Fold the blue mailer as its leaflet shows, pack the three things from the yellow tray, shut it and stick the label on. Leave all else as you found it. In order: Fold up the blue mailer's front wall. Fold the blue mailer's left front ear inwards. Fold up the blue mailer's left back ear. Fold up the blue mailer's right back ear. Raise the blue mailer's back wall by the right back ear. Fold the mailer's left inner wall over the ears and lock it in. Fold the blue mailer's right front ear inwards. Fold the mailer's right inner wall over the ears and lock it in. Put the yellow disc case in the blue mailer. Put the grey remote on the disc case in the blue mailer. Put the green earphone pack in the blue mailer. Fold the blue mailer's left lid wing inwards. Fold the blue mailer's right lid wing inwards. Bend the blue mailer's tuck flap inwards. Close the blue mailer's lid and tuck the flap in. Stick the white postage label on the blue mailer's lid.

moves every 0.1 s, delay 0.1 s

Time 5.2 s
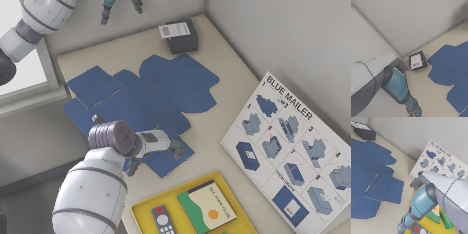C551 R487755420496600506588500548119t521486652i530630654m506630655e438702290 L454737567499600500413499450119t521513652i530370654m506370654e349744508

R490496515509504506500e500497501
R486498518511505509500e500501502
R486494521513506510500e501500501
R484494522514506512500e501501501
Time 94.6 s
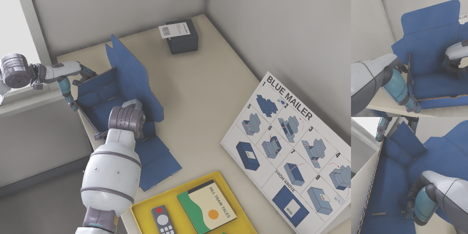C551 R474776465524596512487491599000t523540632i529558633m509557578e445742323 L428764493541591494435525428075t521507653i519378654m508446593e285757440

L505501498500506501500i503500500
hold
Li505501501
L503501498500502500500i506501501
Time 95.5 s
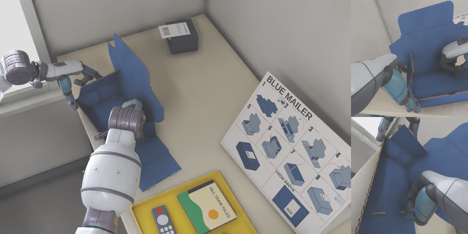C551 R475776465524596512487491599000t523540632i529558633m509556578e445742323 L428764493540591493432525431075t521506653i520377654m508446593e285755443

R499511500 L505499498503504497500
L505500498503505497500
R498512500 L506499498503507498500
L507500498502508500500
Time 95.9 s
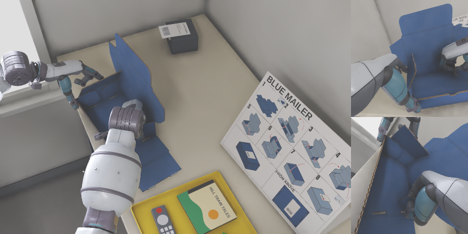C551 R475776465524596512487491599000t523540632i529558633m509556578e445742323 L429763494543590495431529434075t522507653i521378655m508446593e283755444

L508502497501509502500
L509503496500509504500
R498512500 L509504495499509507500
L508505496499508509500
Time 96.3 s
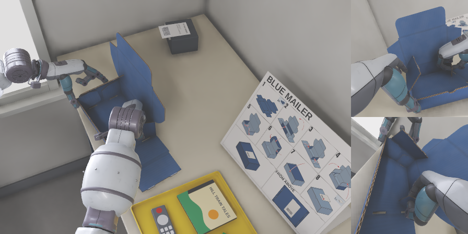C551 R475776465525596512487491599000t523540632i529559633m509557578e445742323 L430763493538592492424527441075t521507653i522378654m508446593e284751450

L508506496499506510500t500499500
L507507497499505510500
L506507497500503509500
L505506498500502507500t500499500
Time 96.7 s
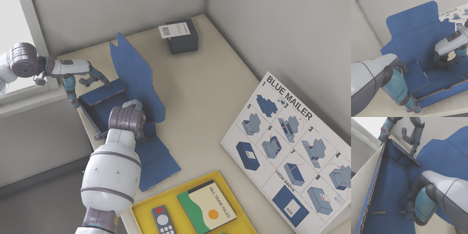C551 R475776465525596512487491599000t523540632i529558633m509557578e445742323 L431764493529595491419519444075t521507653i523378655m508446593e288748457

L504506498
L503506499499501504500t500499500i502502501
L502506499499501503500
Li500502501
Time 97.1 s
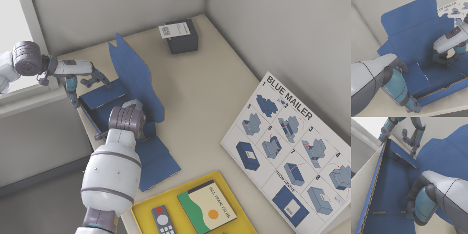C551 R475776465524596512487491599000t523540632i529558633m509557578e445742324 L432764492525597492419516444074t521506653i524377655m508446593e290748457

hold
Li500503501
Lt500501500
hold
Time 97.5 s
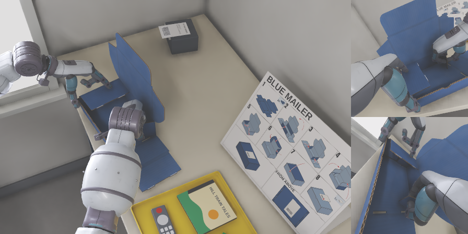C551 R475776465524596512487491599000t523540632i529558633m509557578e445742324 L432764492525597492418517445074t521506653i523378655m508446593e289748457

L501506502499504502500i500503500
L500506503500507503500
L498506505501511503500
L496506506502515504500
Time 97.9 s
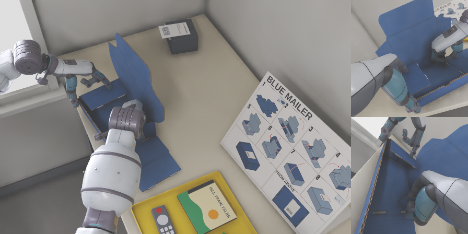C551 R475776465524596512487491599000t523540632i529558633m509557578e445742324 L431764493523597492413517454075t521507653i522377654m508446593e288746461

L495505506503517504500
L496505506504516504500i501504501
L498505505503512504500
L498505503501507503500i501506502
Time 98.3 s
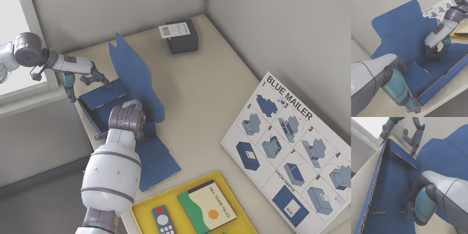C551 R475776465525596512487491599000t523540632i529558633m509557578e445742324 L429764496518598495405516473076t521507653i521375653m508446593e285738469

L499505501500504503500i501507502
Li501508502
hold
Li501509503
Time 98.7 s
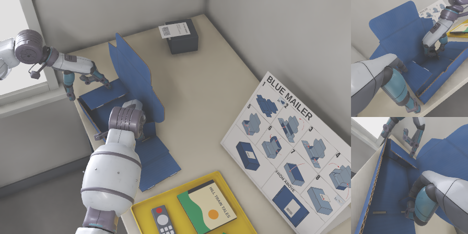C551 R475776465524596512487491599000t523540632i529558633m509557578e445742324 L429764496518598495405516475076t521507653i521375654m508446593e285737471

Li501510503
L501506500500500501500t500496500i501509501
L502506501500501501500t500493500i500510500
L503507501501502500500t500490500i500513500
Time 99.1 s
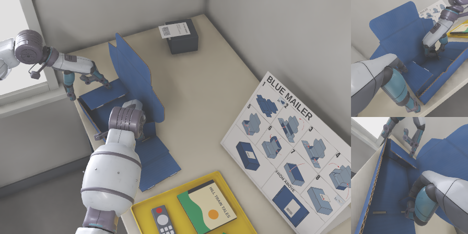C551 R475776465524596512487491599000t523540632i529558633m509557578e445742324 L430764496519598495405517475069t521502653i520378653m508446593e285737470

L505507502503503499500t500489500i501515501
L505507502504503499500t500489500i501517501
L505507502503503499500t500489500i501517501
R499510500499499501500 L505508500502503500500t500489500i501516501
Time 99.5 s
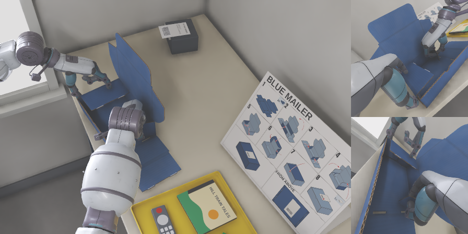C551 R475776465524596512487491599000t523540632i529558633m509557578e445742324 L432765497523597499405522480053t520490653i520387653m508446593e285738470

R500509501 L504508499502503501500t500489500i501516501
R500508501499500501500 L503508498502505502500t501490500i502516501
R501506501 L502509497502507503500t502490500
R501504501500500502500 L502510497502509504500t502491500i502514501
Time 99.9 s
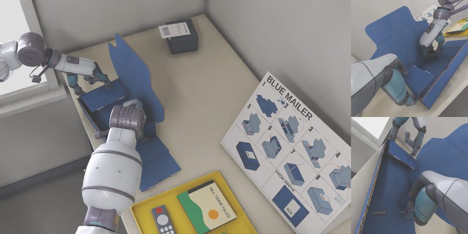C551 R475776465523597510487493599000t523540632i529558633m509557578e446742324 L433765497523597502403523488043t519483653i520394654m508446593e286736472

R502503501 L502510496501511505500t502491500i501513500
R502503501499500501500 L504510496501513507500i502512500
R502502502 L505511497500515509500t503502500i502512500
L505511498500517510500t503497500i501504500m500500499
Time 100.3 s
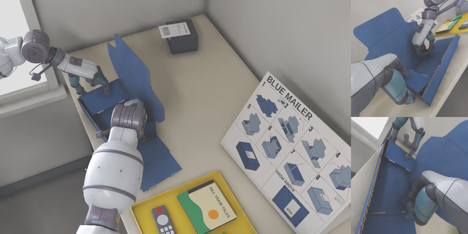C551 R475776465522597509487493599000t523540632i529558633m509556578e446741325 L434767495515599501401515508036t519481653i522404655m508446593e289732478

R500502501500499501500 L505510498500518510500t504486498i502513499m500500496
L505509498501518510500t503474495i503522496
L505509499501518509500t502479496i502518497m500500496
L506508499502519507500t503474495i502519496m500500496
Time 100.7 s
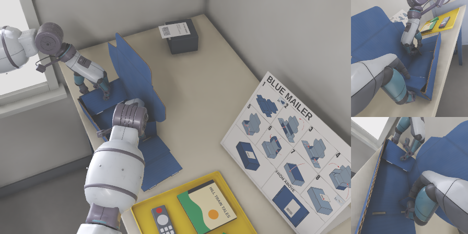C551 R476776465522597510487493599000t523540632i529558633m509556578e447741325 L435770495503600500406503533021t520473652i524418653m508446589e299727484

L507508500502520505500t503475495i501513497m500500496
L508508500502520505500t503481497i501507499m500500496
L508508499502520505500t502488499i499499501m500500496
R498503501 L508509499502520505500t502493499i499494501m500500496
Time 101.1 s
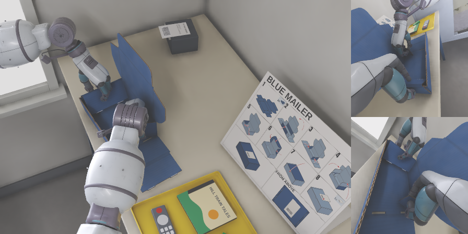C551 R476776465522597509487493599000t523540632i529559633m509556579e447741325 L436771496498600504418496558016t522470653i524422653m508445583e309723487

L507509499502519504500t500495500i498491502m500500496
L506507499501516504500t500498499i499492501m500499497
L505505499501512503500t499498500m500499499
L503504499501507502500t499499500i499497501m500500502
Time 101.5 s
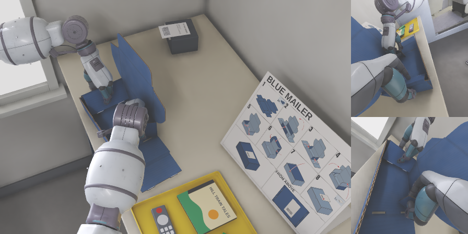C551 R476776465521597509487493599000t523540632i529559633m509556579e447741325 L438772497495600506431492572022t522471653i522413654m508445580e318721488

Lt499499500i499498501m500501504
Lm500501505
Lt499499500i500499500m500500505
L501503500m500500505
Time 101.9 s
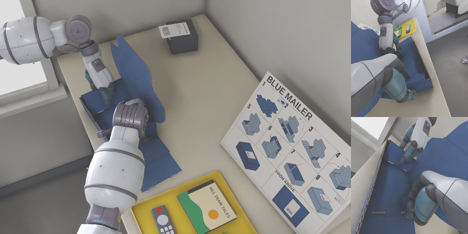C551 R476776465521597509487493599000t523540632i529559633m509556579e447741325 L438773496494600507433491574025t522474654i522411655m508446586e320721488

Lt499496499i500501499m500500504
L501504500502501502500t500487497i501510498m500500501
L502505501504501504500t501476494i503520495m500500498
L503507501508502507500t502470492i504526493m500500496
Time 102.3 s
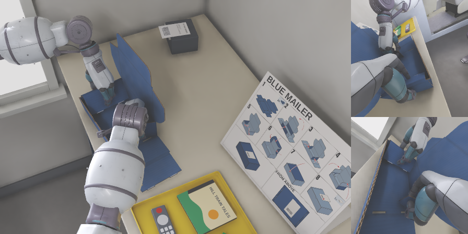C551 R476776465521597509487493599000t523540632i529559633m509556579e447741325 L438773497492599510434487574019t522471653i523417653m508446588e321720488

L505509501510503509500i503520495m500500496
L506510500511503510500t501471491i502514496m500500496
L505510501510503509500m500500496
L503510502507502506500i501509497m500500496
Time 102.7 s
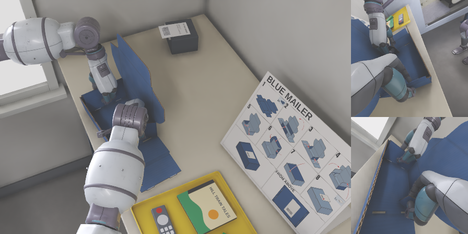C551 R476776465521597509487493599000t523540632i529559633m509556579e447741325 L438775498481595524439469573007t524465652i525429651m509446582e327718489

L501509503504501504500t500475492i502511496m500499497
L500509503
L500509503m500499499
L500508503501500501500
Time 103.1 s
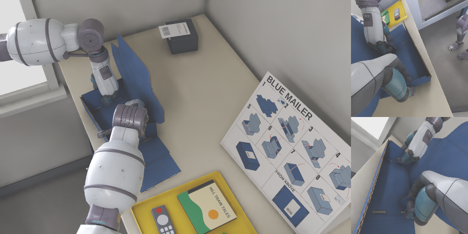C551 R476776465521597509487493599000t523540632i529559633m509556579e447741325 L438775499479594527441465573006t524463652i525429650m509445579e329717489

hold
hold
Lt496493502i504513494
hold
L500508502t496492501
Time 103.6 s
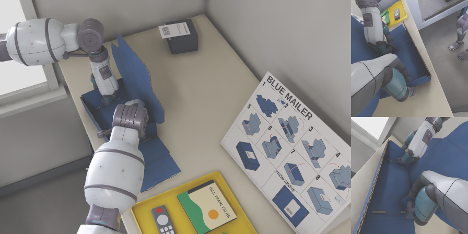C551 R476776465521597509487493599000t523540632i529559633m509556579e447741325 L439775499479594527441466573009t522467654i528430650m509445579e329717489

Lt498489499i501511495
Lt499488499
Lt499489500
Lt499490500i501511495
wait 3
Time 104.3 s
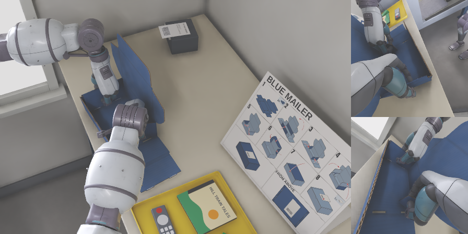C551 R476776465521597509487493599000t523540632i529559633m509556579e447741325 L439775499479594527440466573013t521470657i529429650m509445579e329717489

Lt502472494i501513494
hold
Li500514494
Lt500479495i499515493
Li499516493
